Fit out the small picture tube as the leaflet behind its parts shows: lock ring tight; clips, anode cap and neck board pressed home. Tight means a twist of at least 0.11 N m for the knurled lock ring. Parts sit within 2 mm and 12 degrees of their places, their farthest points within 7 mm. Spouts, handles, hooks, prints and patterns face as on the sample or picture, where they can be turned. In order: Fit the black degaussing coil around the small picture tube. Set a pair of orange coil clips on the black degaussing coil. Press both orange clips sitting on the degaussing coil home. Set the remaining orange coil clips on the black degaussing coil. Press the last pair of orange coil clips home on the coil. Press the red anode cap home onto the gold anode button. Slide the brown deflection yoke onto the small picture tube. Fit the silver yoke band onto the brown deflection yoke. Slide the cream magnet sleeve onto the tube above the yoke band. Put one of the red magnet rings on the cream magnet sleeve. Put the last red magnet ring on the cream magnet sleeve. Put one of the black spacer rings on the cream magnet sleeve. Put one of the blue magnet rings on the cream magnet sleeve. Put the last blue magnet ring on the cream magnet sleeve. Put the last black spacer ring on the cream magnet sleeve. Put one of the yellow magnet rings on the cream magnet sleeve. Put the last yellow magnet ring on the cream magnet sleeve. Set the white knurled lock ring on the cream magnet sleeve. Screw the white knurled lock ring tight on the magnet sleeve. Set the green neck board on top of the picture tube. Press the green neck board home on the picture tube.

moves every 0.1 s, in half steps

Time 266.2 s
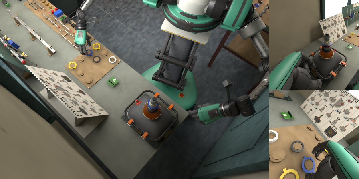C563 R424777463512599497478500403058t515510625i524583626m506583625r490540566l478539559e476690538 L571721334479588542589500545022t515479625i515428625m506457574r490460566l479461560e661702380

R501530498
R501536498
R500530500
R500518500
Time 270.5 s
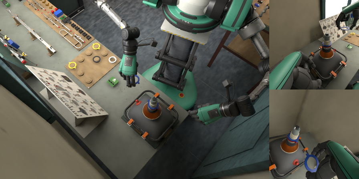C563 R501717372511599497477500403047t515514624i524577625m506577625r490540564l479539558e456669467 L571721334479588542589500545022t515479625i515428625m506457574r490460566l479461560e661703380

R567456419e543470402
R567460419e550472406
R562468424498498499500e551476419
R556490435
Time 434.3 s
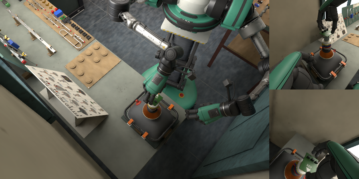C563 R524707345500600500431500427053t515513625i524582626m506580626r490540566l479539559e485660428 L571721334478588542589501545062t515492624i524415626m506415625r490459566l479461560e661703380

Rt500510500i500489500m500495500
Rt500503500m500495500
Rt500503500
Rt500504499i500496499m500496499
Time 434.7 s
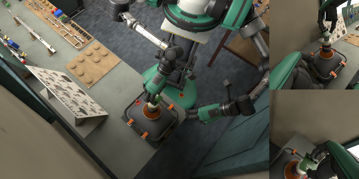C563 R524707345500600500431500427035t515521625i524571626m506571625r490540566l479539559e485660428 L571721334478588542589501545062t515492624i524415626m506415625r490459566l479461560e661703380

Rt501515497i499492498m500492498r500500498l500500498
R500502500t500501500i500500499m499500500r500500501l501500500
R500508500m500502501r500500501
R499512502l500500501
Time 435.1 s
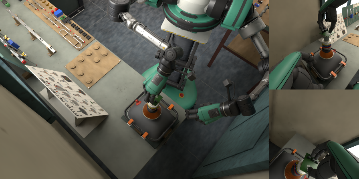C563 R524708345500600500431500427028t515526624i523569625m506569625r490540566l479539559e485660428 L571721334478588542589501545062t515492624i524415626m506415625r490459566l479461560e661703380

R499512502
R500512500i500501501
R500518500t500498500
R500522500e501504498
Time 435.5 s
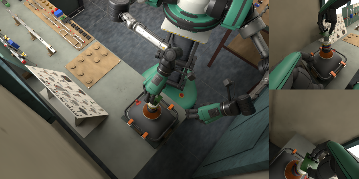C563 R524708345500600500431500427031t515524624i524571625m506570625r490540566l478539559e485661428 L571721335478588542589501545062t515492624i524415626m506415625r490459566l479461560e661703380

R500528500e501504498
R500530500t500497501m500501500
R500532500
hold
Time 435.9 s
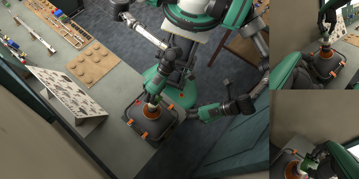C563 R524709345500600498431499427031t515524624i523570625m506570625r490540566l478539559e485660428 L572720335478588542589501545062t515492624i524415626m506415625r490459566l479461560e661703380

hold
R500528500t500497501
R500520500m500501501
R500512500t500496501
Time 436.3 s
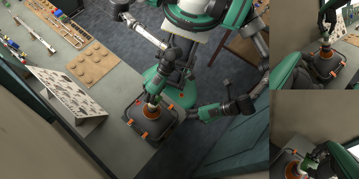C563 R524709345500600499431499427031t515524624i523571626m506571625r490540566l478539559e485660428 L571721335478588542589501545062t515492624i524415626m506415625r490459566l479461560e661703380

R500504500i501500500
R500494500t500495501
R500484500
R499480502t500498500
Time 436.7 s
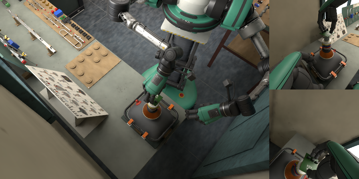C563 R524707344500600500431500427036t515520625i524571626m506571626r490540566l478539559e485660428 L571721334478588542589501545062t515492624i524415626m506415625r490459566l479461560e661703380

R501488502t500502500i499500500
Rm500499500
hold
hold
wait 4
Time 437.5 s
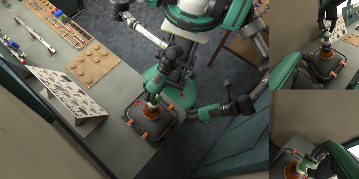C563 R524706345500600500431500427033t515522625i523571626m506571626r490540566l478539559e485659428 L571721334478588542589501545062t515492624i524415626m506415625r490459566l479461560e661703380

R493492508t500496500i500504500m500505500
R488484521499500498500t500490500i500510500m500510500
R480476540497500497500t500487500i500513500m500513500
R477476558497500497500e454484545
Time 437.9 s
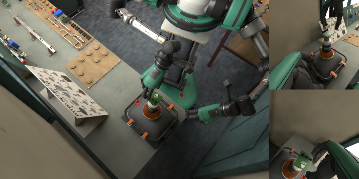C563 R522703349501600499431500427051t515514625i523580626m506580626r490540566l478539559e481658432 L571721334478588542589501545062t515492624i524415626m506415625r490459566l479461560e661703380

R475480578495500494500
R477486593496498493500
R479492600494498492500
R482494599494500492500
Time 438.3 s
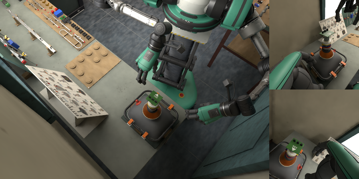C563 R517700366505600495432499427060t515509625i523584626m506584626r490540566l478539559e469658445 L571721334478588542589501545062t515492624i524415626m506415625r490459566l479461560e661703380

R487496590496500493500
R491500574496500493500e466506561
R495502553497500495500e476500547
R496502534499500498500
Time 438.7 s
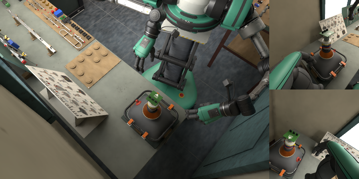C563 R515700382510599490432499427060t515509625i523584626m506584626r490540566l478539559e461659458 L571721334478588542589501545062t515492624i524415626m506415625r490459566l479461560e661703380

R499500516
hold
R500500500
hold
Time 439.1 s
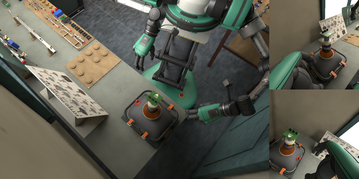C563 R515700384510599490432500427060t515509625i523584626m506584626r490540566l478539559e460659460 L571721334478588542589501545062t515492624i524415626m506415625r490459566l479461560e661703380

hold
hold
hold
hold
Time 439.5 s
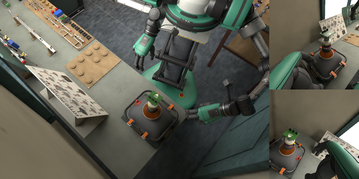C563 R515700384510599490432500427060t515509625i523584626m506584626r490540566l478539559e460659460 L571721334478588542589501545062t515492624i524415626m506415625r490459566l479461560e661703380

hold
hold
